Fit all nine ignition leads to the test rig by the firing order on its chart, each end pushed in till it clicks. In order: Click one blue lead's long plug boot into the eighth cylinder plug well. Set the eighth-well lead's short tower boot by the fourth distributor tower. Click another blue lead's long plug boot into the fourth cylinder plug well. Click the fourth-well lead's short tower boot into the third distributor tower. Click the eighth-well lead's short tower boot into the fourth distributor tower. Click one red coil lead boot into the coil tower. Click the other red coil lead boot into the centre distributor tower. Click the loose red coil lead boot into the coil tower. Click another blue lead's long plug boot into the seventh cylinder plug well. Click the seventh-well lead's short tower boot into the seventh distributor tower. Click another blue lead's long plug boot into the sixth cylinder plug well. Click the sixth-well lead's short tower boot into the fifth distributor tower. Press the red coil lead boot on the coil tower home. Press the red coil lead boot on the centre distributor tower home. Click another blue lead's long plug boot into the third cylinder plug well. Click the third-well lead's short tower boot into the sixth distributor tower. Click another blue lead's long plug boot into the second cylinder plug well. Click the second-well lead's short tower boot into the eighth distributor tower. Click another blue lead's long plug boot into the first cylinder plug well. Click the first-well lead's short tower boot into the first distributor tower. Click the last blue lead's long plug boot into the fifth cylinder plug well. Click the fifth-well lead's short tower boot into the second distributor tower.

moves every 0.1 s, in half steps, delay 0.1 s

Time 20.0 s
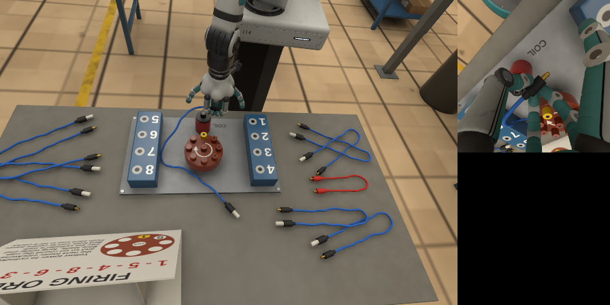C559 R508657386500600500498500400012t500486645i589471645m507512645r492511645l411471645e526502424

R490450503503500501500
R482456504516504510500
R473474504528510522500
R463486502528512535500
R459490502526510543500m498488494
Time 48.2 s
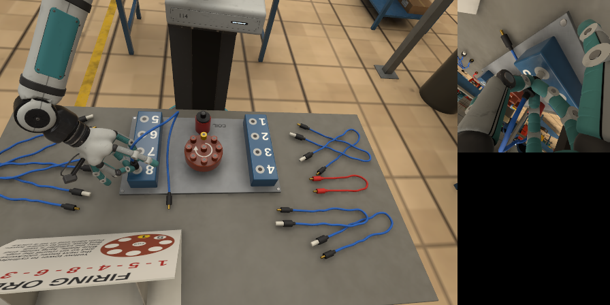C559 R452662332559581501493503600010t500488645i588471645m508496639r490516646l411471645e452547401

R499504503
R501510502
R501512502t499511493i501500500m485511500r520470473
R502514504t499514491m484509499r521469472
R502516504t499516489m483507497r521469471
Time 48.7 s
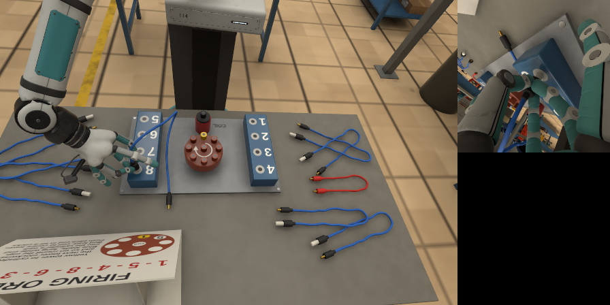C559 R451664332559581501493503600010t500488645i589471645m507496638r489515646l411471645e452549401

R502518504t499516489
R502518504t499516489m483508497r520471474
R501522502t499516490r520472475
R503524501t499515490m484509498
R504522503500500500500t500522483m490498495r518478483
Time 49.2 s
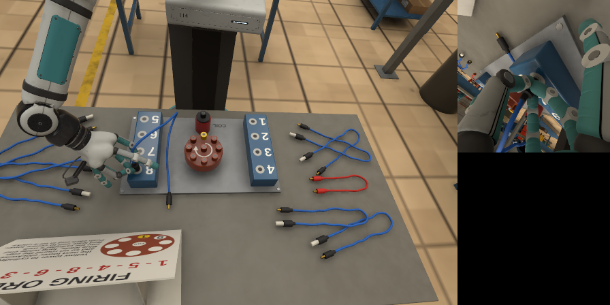C559 R451666332559581501493503600009t500489644i589471645m506497637r487515647l411471645e451551400

R504516503
hold
Rt500520485r518477483
hold
hold
Rt500514491m494498497r513484490
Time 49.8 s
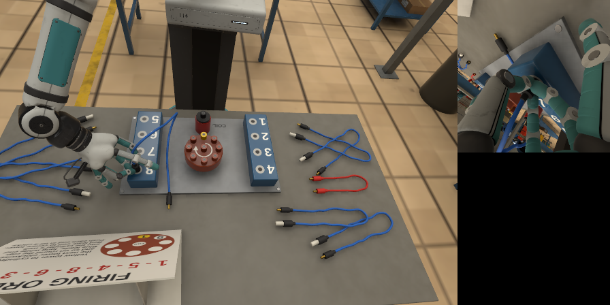C559 R451667332560580501493504600009t500489644i589471645m506497637r487516647l411471645e451551400

Rt500503498m498500499r503496498
Rt500499500m500501500r500499500
Rm500501500r500500499
Rt500499500m500501500
Rt500499500m500501500r500500499
Rt500497500m502503501r498501500
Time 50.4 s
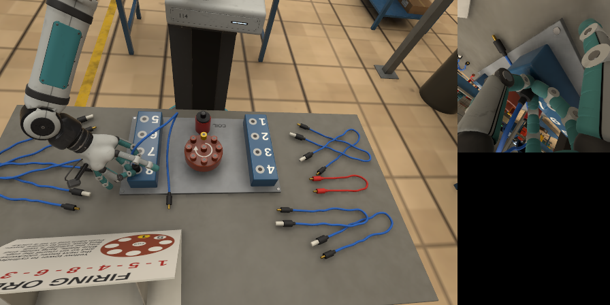C559 R451668332559581501493503600012t500488644i589471645m507498637r486518647l411471645e451552400

Rt500496500r498502500
Rm501502501
R501500502t500497501r500500499
Rr501499500
Rm500502500r502498500
R496496502
R487486502m500502501r501499500
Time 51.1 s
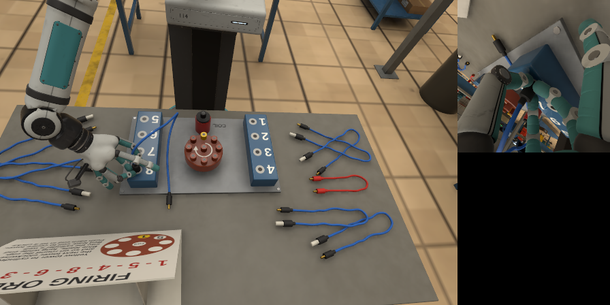C559 R451668332559581501493503600015t500485643i589471645m509500638r485518647l411471645e451552400

R476474501
R471466501t500501500m500499500
R474458502i502499499m501500500l498499499
R473438500t500498501i512496493m502508504l488496493
R473424500t500496502i516495491m503512507r501500500l484495491
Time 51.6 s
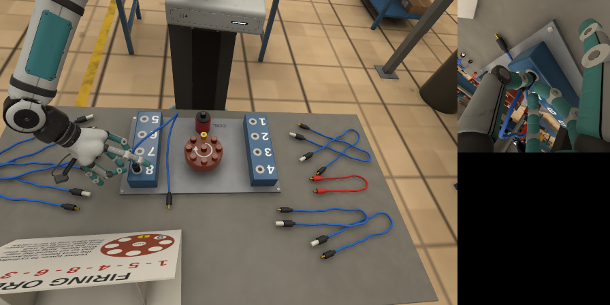C559 R445660332559581501493503600016t500484644i591471644m509501638r486518647l410471645e449548403

R476430501t500496502i515495490m503513507l484495490
R483446502t500497501i512496491m502509504l488496491
R492472502t500498501i504498496m501506502
R498492501i504499497m501503501l495498495
Ri504499496m501502501l497499497
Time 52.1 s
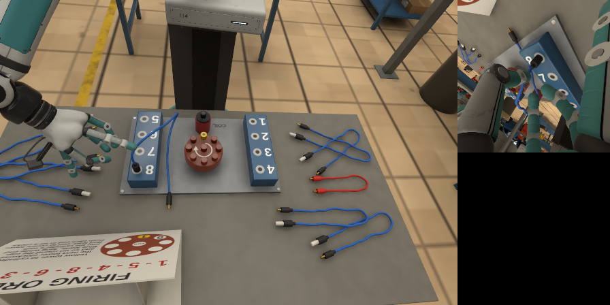C559 R440646332559581501493503600026t500479646i608465633m512516646r487518647l390464632e449543405

hold
R504494503498496501500i503499497
R510478497492484506500l499500499
R516462492486468513500
R522448491480452519500
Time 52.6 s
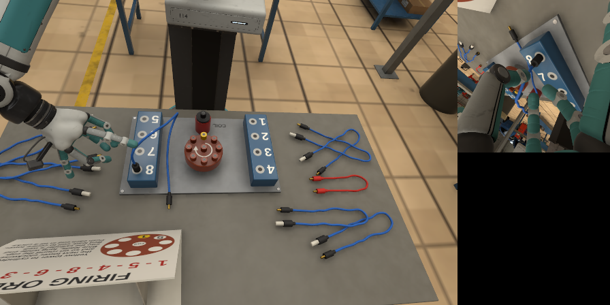C559 R441643331556583503484507599027t500479647i612464629m513517647r487518647l388464629e452540406

R528442489477444520500
R531440487477440520500
R536446487478438520500
R543458488479438517500
R550470489479436517500
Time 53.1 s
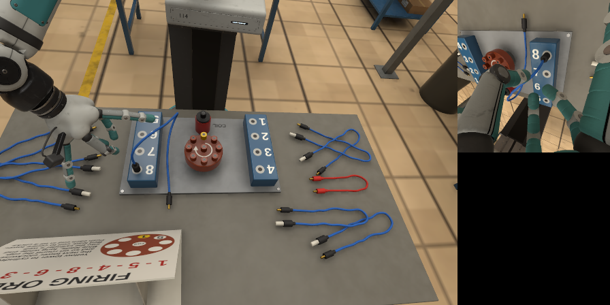C559 R449629327536593510433518572027t500479647i613464629m513517647r487518647l387464629e464529407

R556480488480436519500
R563488487482436518500
R565494488483436515500
R565496488483436515500
R565496488484436517500
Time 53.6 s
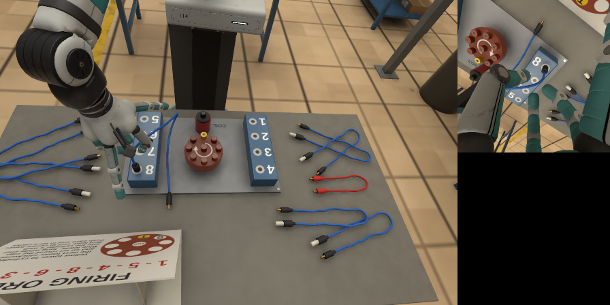C559 R465626323515599508402513516027t500479647i613464629m513517647r487518647l387464629e477521409

R562498490486438516500
R547504492488446512500
R531520496491460509500
R519562497494480505500
R511600499
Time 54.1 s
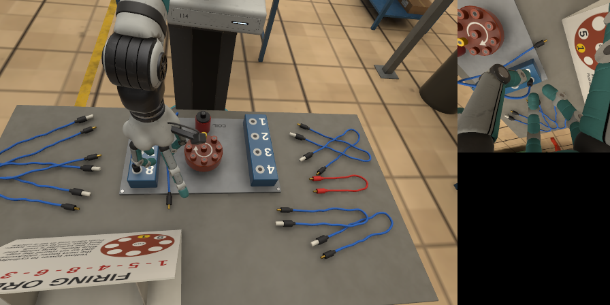C559 R478630320500600500406500467027t500479647i613464629m513517647r487518647l387464629e485520409

R504614500
R499614503
R497614504
R497606504
R499584503
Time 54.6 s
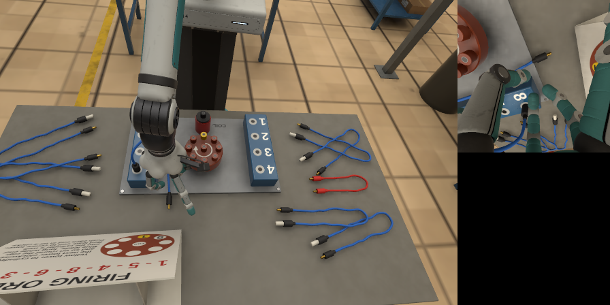C559 R479661320500600500406500467027t500479647i613464629m513517647r487518647l387464629e485535398

R499558503
R499526503
hold
hold
R498498501
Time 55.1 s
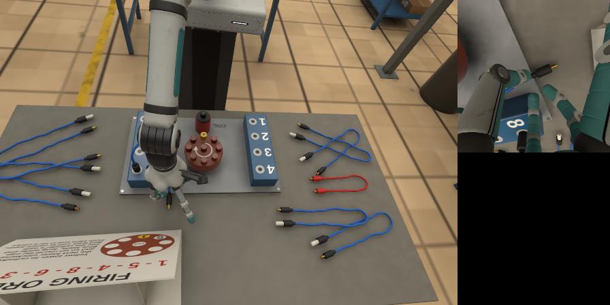C559 R479672320500600500406500467027t500479647i613464629m513517647r487518647l387464629e485540395

R498502496
R498514483500502500500
R497526475502506499500
R497530479
R498528487500502500500
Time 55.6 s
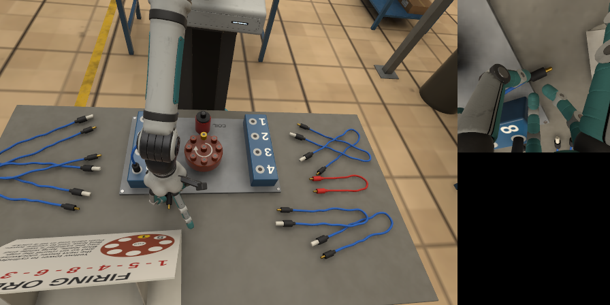C559 R478676316500600501405500469027t500479647i613464629m513517647r487518647l387464629e484547392

R499526494497502499500
R500522500
R499510503
R499502503
hold
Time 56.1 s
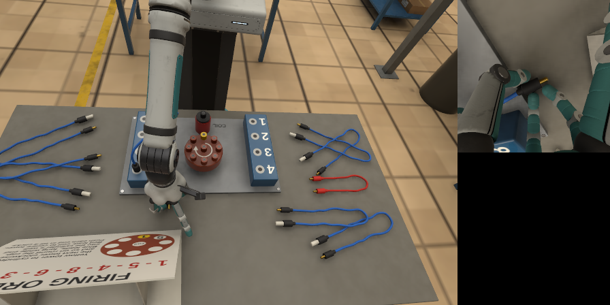C559 R478682315500600500405500470027t500479647i613464629m513517647r487518647l387464629e484551390

hold
hold
hold
R496498502
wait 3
Rt500503500m498498500r502497500
Rt500506500m496495500r504495500
Rm497496500
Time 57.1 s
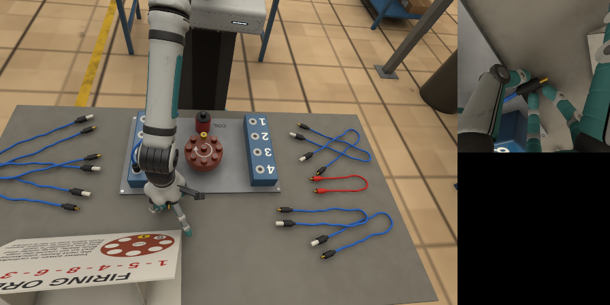C559 R478682315500600500405500470024t500480647i613464629m512516647r488517647l387464629e484551390

Rt500505500m497496500r504495500
Rt500500499m500500499r504495499
Rt500508495i499500501m495493495r504494496l501500501
Rt500519488i495501504m490485489r509488490l505501504
Rt500524485i494502505m487481487r511484487l506502505
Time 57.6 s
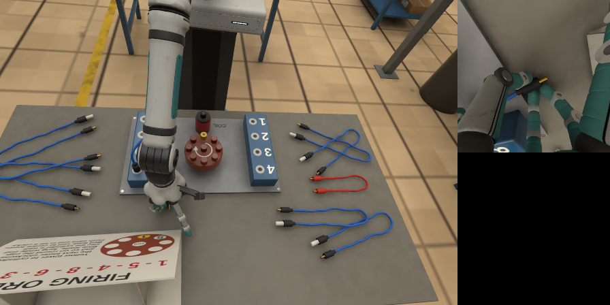C559 R478682315500600500405500470015t500484646i612464630m510514646r492511647l388464629e484551390

Rt500520488i494502505m490485490r508487490l506502505
Rt500519488i494502505l506502505
Ri494502505m491485490l506502505
Ri494502504l506502504
R498494501i494502504l506502504
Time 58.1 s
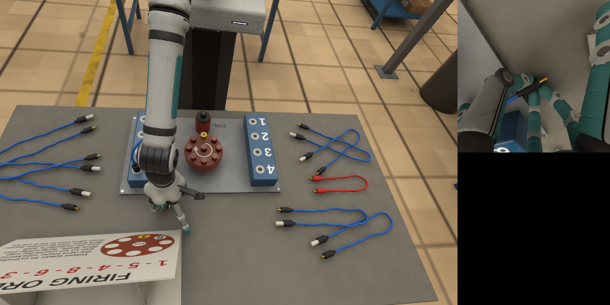C559 R478682315500600500405500470013t500485646i603467637m508513646r493511645l397466637e484551390

R498484501i494502504l506502504
R499472503i493502504r506486491l507502504
R499458503i493502504m492484490l507502504
R499446503i494502503l506502503
R498442501i495502502l505502503
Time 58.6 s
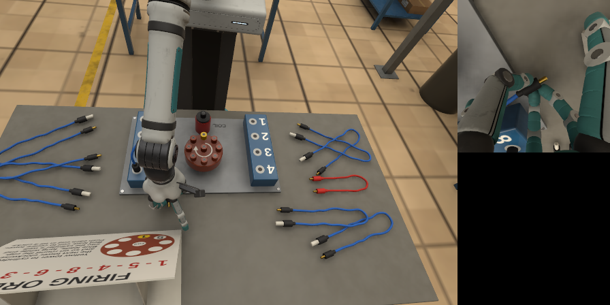C559 R478675315500600500405500470013t500485646i593470643m508513646r493511645l407470643e484545393

R499450503
R499470503
hold
hold
hold
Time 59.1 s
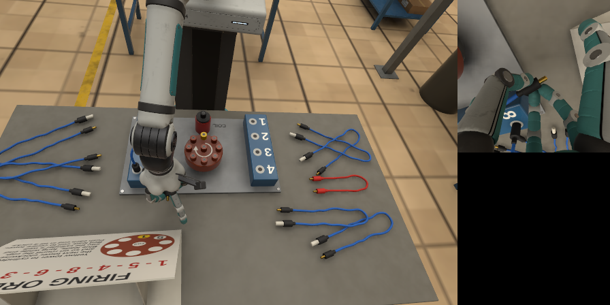C559 R478667315500600500405500470013t500485646i589471645m509513646r493511645l411471645e484541395

hold
Rr505486491
R502490499504496503500
R506466495509482509500
R515442490513466514500
R528422489519454520500t500520487m493483490r505485491
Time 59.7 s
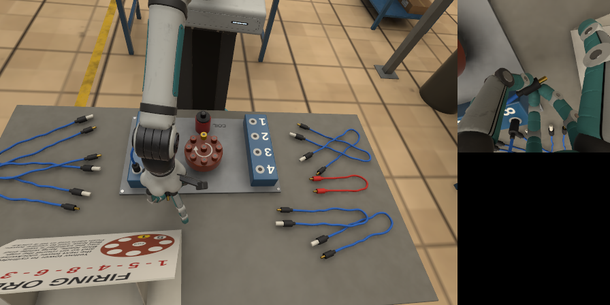C559 R479662314496600504408498461013t500485646i589471645m508513646r493511645l411471645e487540395

R541414493524446526500t500522485m491481488r506483489
R559422502526442530500t500525483m490480486r508481488
R575438512525442532500t500526481m489479485r509480486
R587456522523444533500r508480486
R588472535521444534500
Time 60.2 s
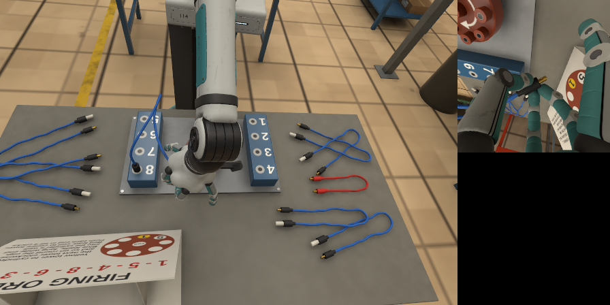C559 R494643314465592515442491419012t500485646i589471645m508512646r493511645l411471645e505540396

R574486555519444535500m490479485
R555496571518444536500t500523484i499500501m492482488r506483489l501500500
R530506583515448535500t500520488m494484491r503486492
R514516587511454532500t500520487
R504522581510458530500r503485492
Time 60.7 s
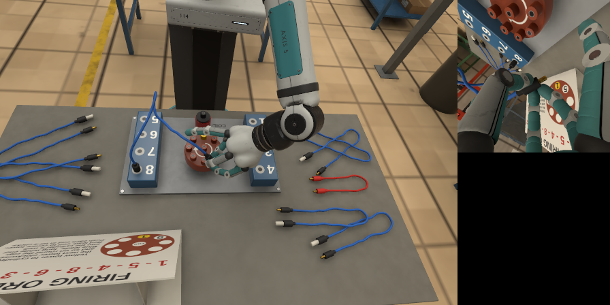C559 R508641331431573501493495400012t500485646i589471645m508512646r493511645l412471646e521532406

R499526567508466525500m495485491r503486492
R500532545504480513500i501500500
R498536523503494505500l499500500
R498540510501500502500
R498538505
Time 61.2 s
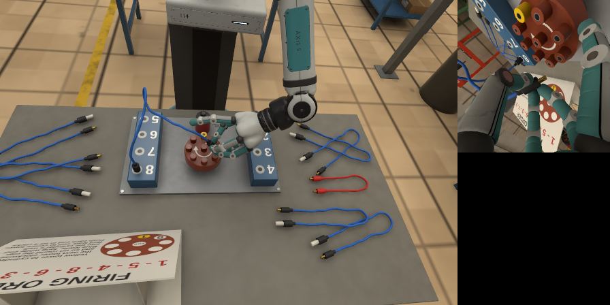C559 R509650344422561489514501401012t500485646i589471645m508512645r493510645l411471645e527534408

R497520504
hold
hold
hold
Rm496485492r502486493
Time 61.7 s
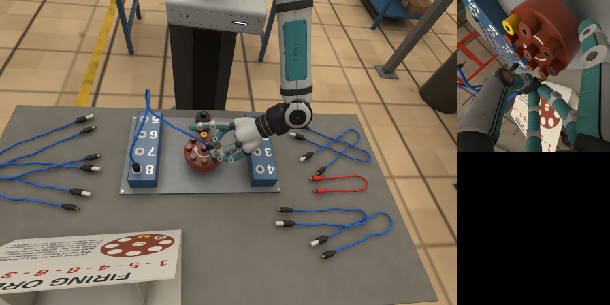C559 R509654344422562489514500401011t500485646i589471645m508511645r493510645l411471645e527535407

hold
hold
hold
hold
hold
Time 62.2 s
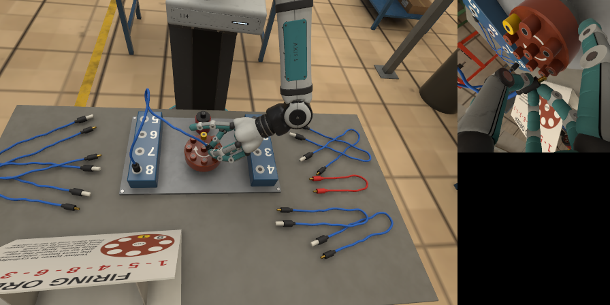C559 R509654344422562489514500401011t500485646i589471645m507511645r492510645l411471645e527535407

hold
Rm498485492r502486492
hold
hold
hold
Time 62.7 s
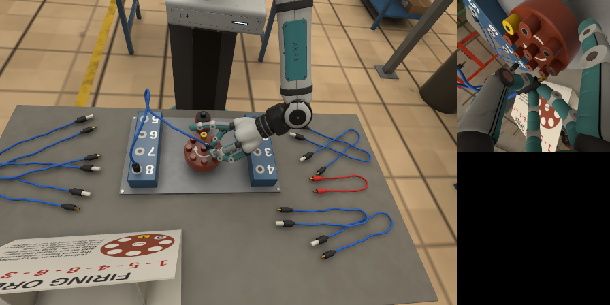C559 R509654344422562489514500401011t500485646i589471645m508511645r492510645l411471645e527535407

hold
hold
hold
hold
R499498503
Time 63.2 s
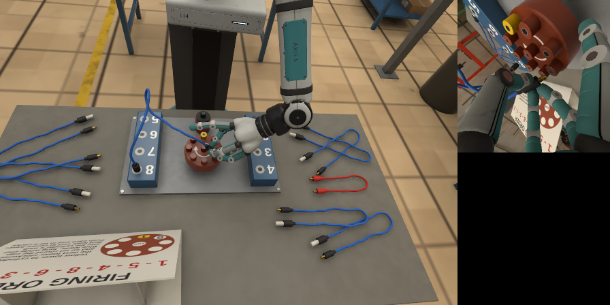C559 R509654344422562489514500401011t500485646i589471645m508510645r492510645l411471645e527535407

R502504504t500518489m500488495r499488495
R502510504t500516490m501490496r498490496
R502510504t500514491m502491497r497492497
R499508503t500513492m503492497r497492497
Rt500513493m503493498r497493498
hold
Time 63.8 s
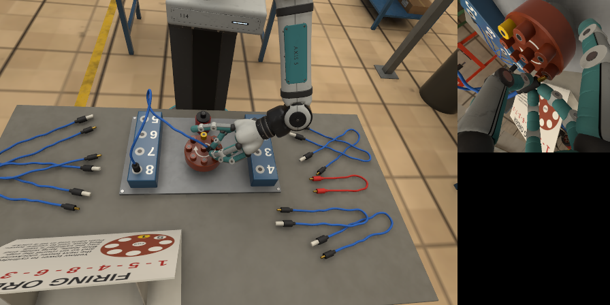C559 R509656344422562489514500401012t500485646i589471645m508511646r491510646l411471645e528537406

Rm503493498r498494498
Rt500501500m495498498r506499498
Rt500498502m493500498r508500498
Rt500499501m493499498r507499497
Rt500493505i523492484m501504503r500504503l476492484
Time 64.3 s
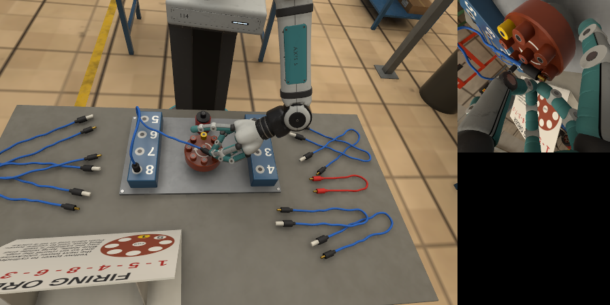C559 R509656344422562489514500401001t500494642i589471645m507507644r493506644l411471645e528537406

Rt500493504m502505502r499505502
Rt500499501i516495488m499500500r502500500l484495488
Rt500499501i507498494m500501501r500501501l493498494
Rt500500501m500501500r501500500
Rt500504498i499500501m497497498r503497498l501500501
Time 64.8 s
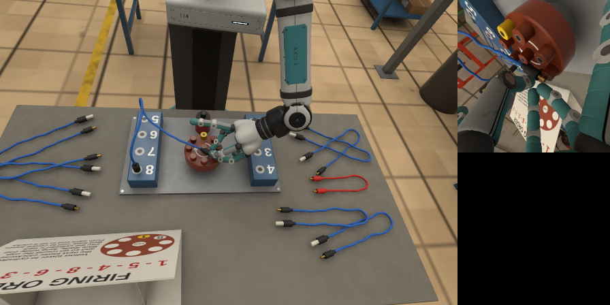C559 R509656344422562489514500401007t500489646i612464630m508510646r493509646l388464630e528537406

Rt500510494i495502505m494493495r506492495l506502505
Rt500511493i494502505m493492495r506491494
Rt500507496i494502505m494494496r506494495l506502505
Ri494502505l506502505
Rt500494504i506498494m500503502r500503502l494498495
